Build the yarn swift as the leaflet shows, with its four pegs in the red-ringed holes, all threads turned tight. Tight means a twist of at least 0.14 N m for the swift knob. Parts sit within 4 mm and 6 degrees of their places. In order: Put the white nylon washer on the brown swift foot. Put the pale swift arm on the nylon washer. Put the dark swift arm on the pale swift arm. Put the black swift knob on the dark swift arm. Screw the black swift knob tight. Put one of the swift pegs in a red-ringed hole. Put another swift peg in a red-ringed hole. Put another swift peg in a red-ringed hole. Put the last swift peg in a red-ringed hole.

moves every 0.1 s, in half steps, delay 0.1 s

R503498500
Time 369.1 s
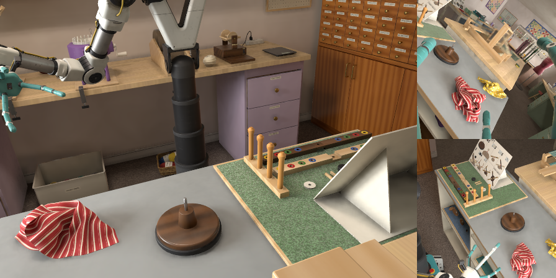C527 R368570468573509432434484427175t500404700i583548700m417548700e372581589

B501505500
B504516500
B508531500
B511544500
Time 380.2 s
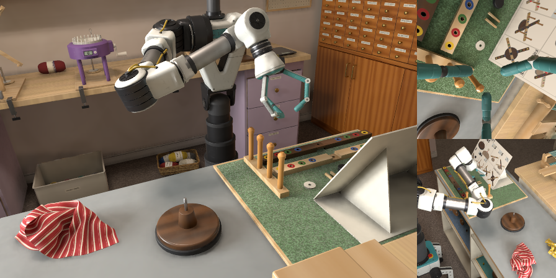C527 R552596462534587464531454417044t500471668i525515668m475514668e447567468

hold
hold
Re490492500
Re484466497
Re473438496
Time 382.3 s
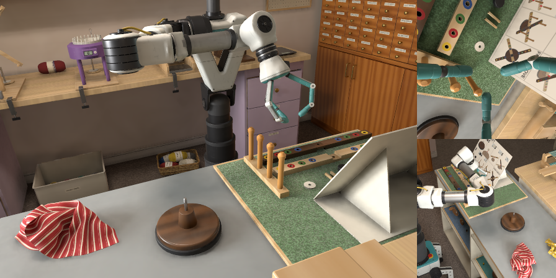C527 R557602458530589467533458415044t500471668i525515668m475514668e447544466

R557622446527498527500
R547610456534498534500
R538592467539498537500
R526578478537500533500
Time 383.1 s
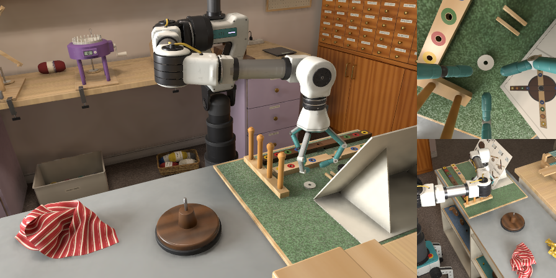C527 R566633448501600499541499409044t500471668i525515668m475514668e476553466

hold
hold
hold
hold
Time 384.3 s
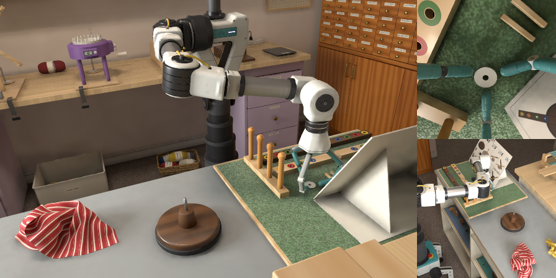C527 R567648448500600500541500409044t500471668i525515668m475514668e478560467

hold
hold
Rt500505500i496497500m505497500
hold
Ri496497500
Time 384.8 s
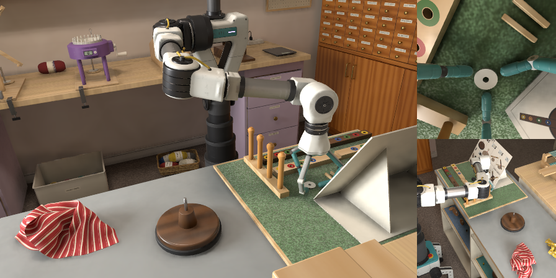C527 R567648448500600500541500409043t500472667i524514668m476514668e478560467

Rt500505500i496498500m505497500
Ri496498500
Rt500504500i496498500m504497500
Rt500501500i499500499m501499499
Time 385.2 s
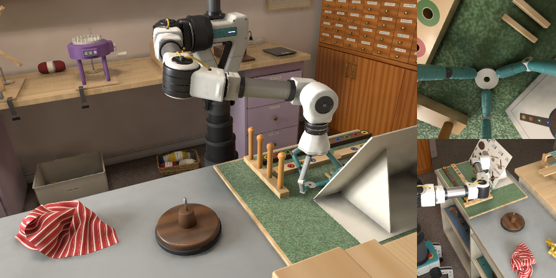C527 R567648448500600500541500409029t500479667i519511668m483510668e478560467

Rt500502499i496498498m504498498
R502502501t500504498i495497497m505497497
hold
hold
R500502503m505498498
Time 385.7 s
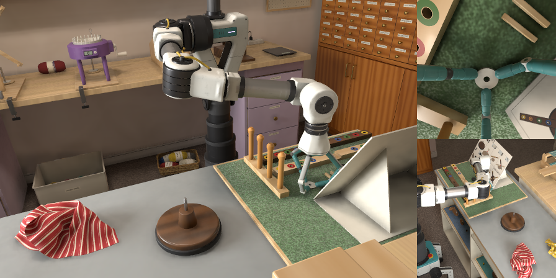C527 R567648448500600499541499409027t500480666i518510667m483509667e478560467

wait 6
R502490501
R500476503
R502446501
R502412504
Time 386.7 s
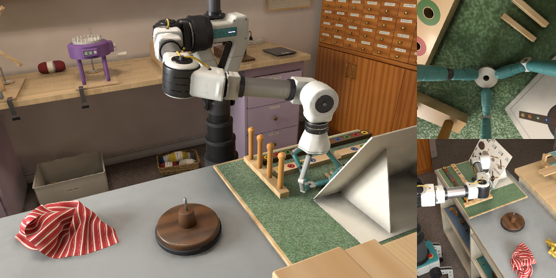C527 R567646448500600500541500409026t500481666i518510667m484509667e478560467

R502376504e491438495
R497352503497498497500e484424494
R477344497486500489500e440420492
R452350492472500477500
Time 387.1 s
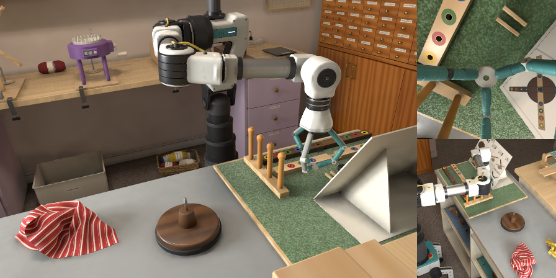C527 R566625448502600497541496409026t500481666i518510667m484509667e474548466

R420378481459500468500
R395408473453502466500
R373438462458502473500
R359460454464502484500e324500531
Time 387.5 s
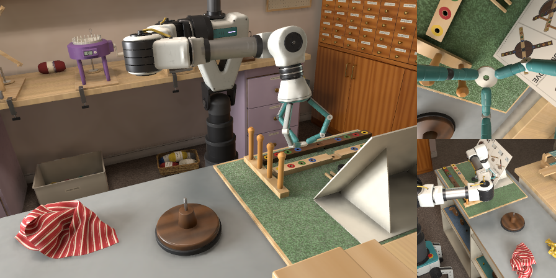C527 R555609442517596477538472412026t500481666i518510667m484509667e455542465

R350480443475502495500
R348494439485504506500
R345508437491504511500
R346516435494506513500e388506548
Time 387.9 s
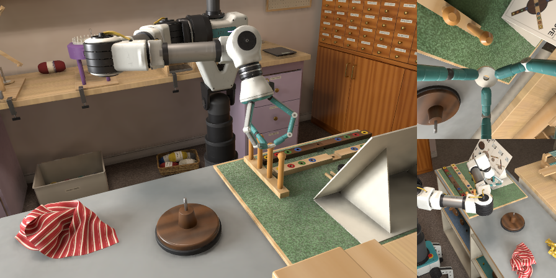C527 R528606431519591463536459416026t500481666i518510667m484509667e424543472

R345520434499506514500
R346522432507506516500
R353524430525504520500
R361526432542502522500
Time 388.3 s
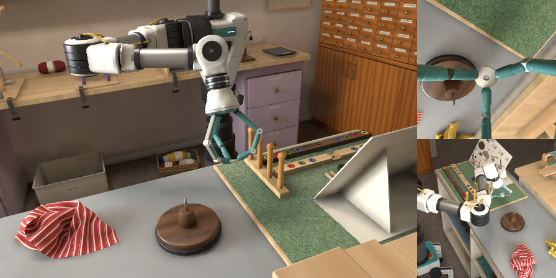C527 R506609421512593464537462415026t500481666i518510667m484509667e413544477

R376528437552502519500
R391532444554502513500e530494483
R412540456542502509500
R433546468529500506500
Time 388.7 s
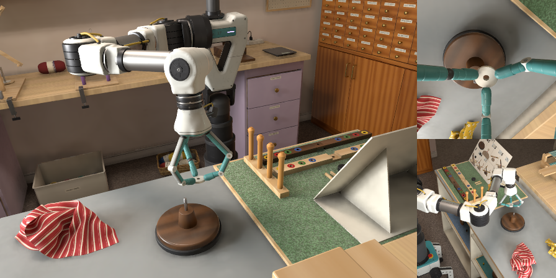C527 R484616411502600493538493408026t500481666i518510667m484509667e413543477

R460540485
R479528493
R493514499
R499506502
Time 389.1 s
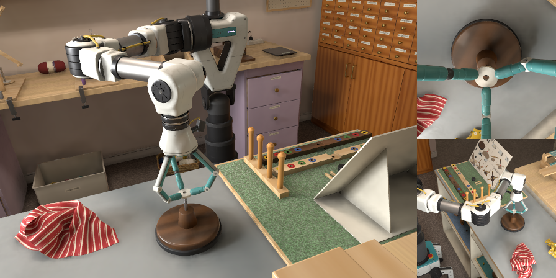C527 R478622409501600499539499408026t500481666i518510667m484509667e414545477

hold
hold
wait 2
R502500501
R502504501
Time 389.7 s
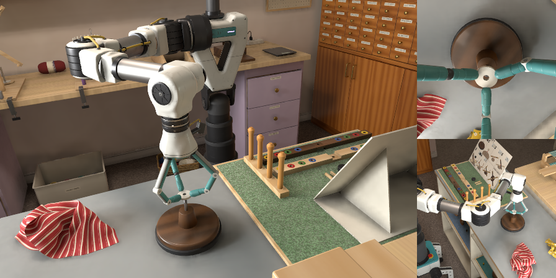C527 R478622409500600499538499408026t500481666i518510667m484509667e414545477

R502508501
R502510501
R502510501
R502510501
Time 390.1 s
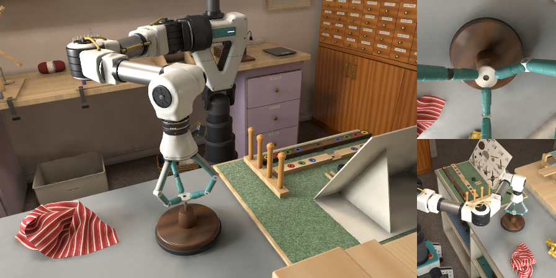C527 R478624409500600499538499408026t500481666i518510667m484509667e414546476

R503510503
R502510504
R502508504
R500506503
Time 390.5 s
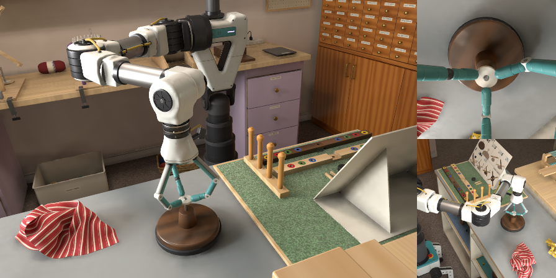C527 R478626409500600499538499408026t500481666i518510667m484509667e415547476

R500504503
hold
R500502503
hold
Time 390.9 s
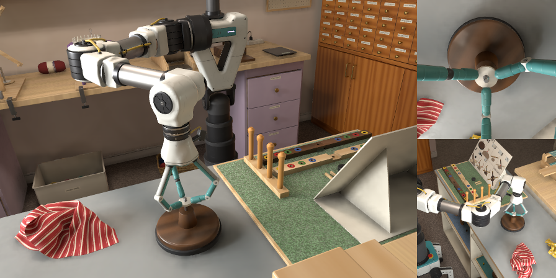C527 R478627409500600499538499408026t500481666i518510667m484509667e415547476

R500504503
R502506501
R503510503
R503510503
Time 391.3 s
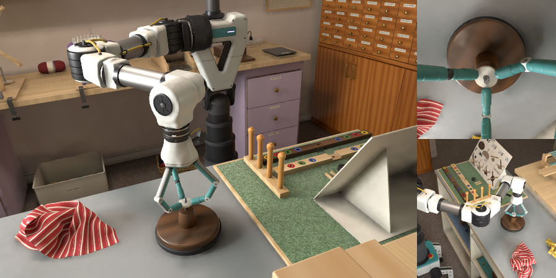C527 R478628409500600499538499408026t500481666i518510667m484509667e415548476

R502510504
R500510503
R500510503
R500510503
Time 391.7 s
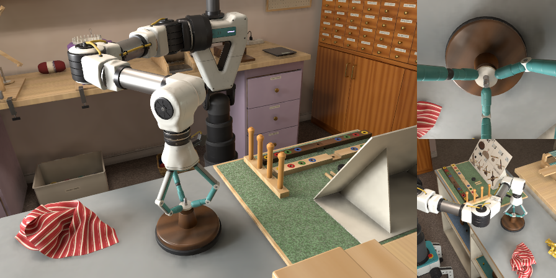C527 R478630409500600499538499408026t500481666i518510667m484509667e415549476

R500510503
R500510503
hold
R503502503
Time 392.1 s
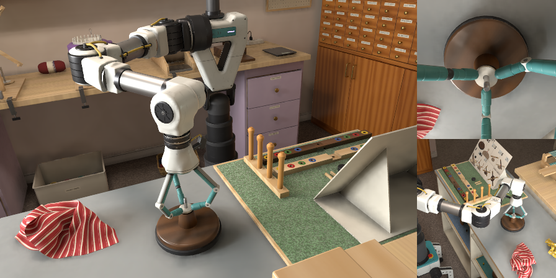C527 R478632409500600499538499408026t500481666i518510667m484509667e415550476

R503500503
hold
hold
R500498503500502500500i497498499m503498499
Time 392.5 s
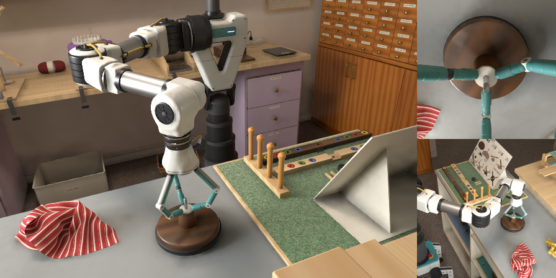C527 R478632409500600499538499408026t500481666i518510667m484509667e415550476

R500494503t500501500i499499500m501499500
R500470503t500499500i501500500m499500500e501486498
R503440505497500500500t500498500i501501500m499501500e496472502
R513404513486498499500t500497500i502501500m498502500
R525382526473498496500t500494500i505503500m493504500
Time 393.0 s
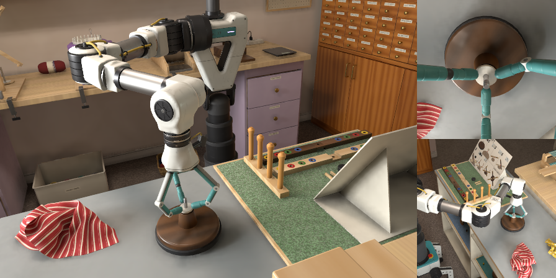C527 R478629409500600499538499407027t500480666i518510667m484509667e415548476

R539386540457500493500t500489508i510506508m489506506
R555402556444500490500t500484524i513508523m486508521
R575422570437500485500t500481530i514508530m491506528
R592436581438500480500t500488521i510506520m486509523
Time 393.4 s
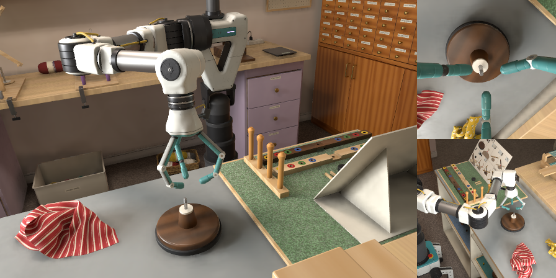C527 R484612412503598479538480410053t500467677i529516677m472516676e407543481

R614446591455498479500t500484510i514508510m485509512e488502508
R629454599477498478500m487507504
R640462600494496479500
R643472600502496481500
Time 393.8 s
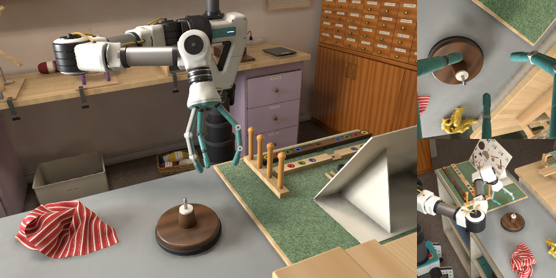C527 R500603424513588454534452419094t500446699i546526699m454527699e404544483

R643480600507496482500e579488454
R642486602508496484500
R642492602511496483500
R643496603511496483500
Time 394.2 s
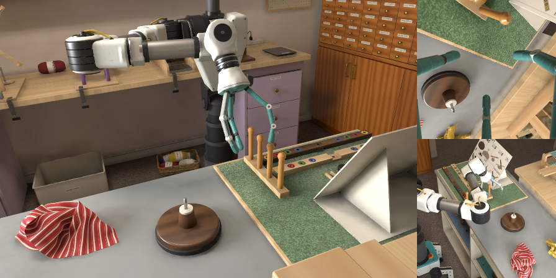C527 R523599439522587455531450419098t500444700i548528699m452528699e417542476

R645500601511496483500e608506460
R645506601513496485500e617506465
R645512601513496485500e618508470
R643518600513496487500
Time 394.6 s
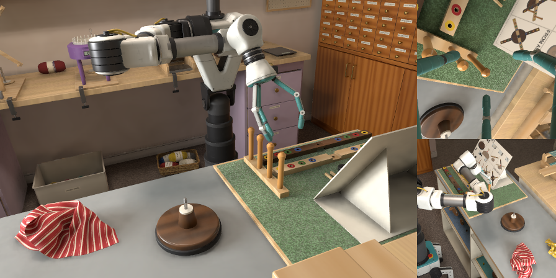C527 R547599455530587461528453416098t500444700i548528699m452528699e435542468

R642526599518496494500
R639534592525496505500
R628540580532498521500
R614546566539500535500
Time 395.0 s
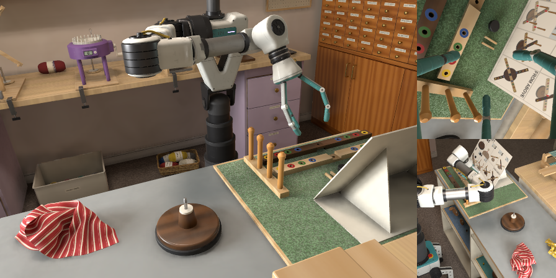C527 R572604473533590472529462412098t500444700i548528699m452528699e465544465

R596556553540500546500e669494528
R581568546539500547500
R560578537531500541500
R538584526523500529500
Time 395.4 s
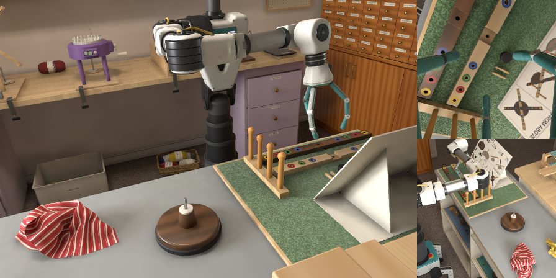C527 R585613481513599490534486407098t500444700i548528699m452528699e486544469

R519572515
R508554506505500507500
R502532504
R502516504
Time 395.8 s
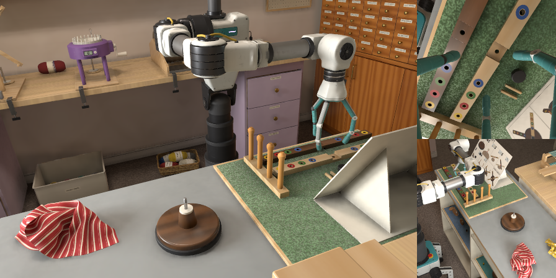C527 R588625485500600500535500406098t500444700i548528699m452528699e497549472

hold
hold
hold
Rt500512500i509506500m491506500
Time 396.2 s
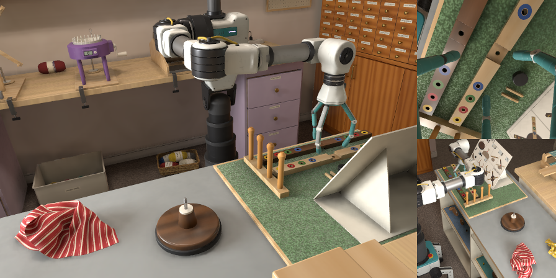C527 R589627485500600500535500406098t500444700i548528699m452528699e497551473

Ri511507499m489507499
Rt500512499i511506499m489506499
Rt500510500i508504500m492504500
Rt500509500
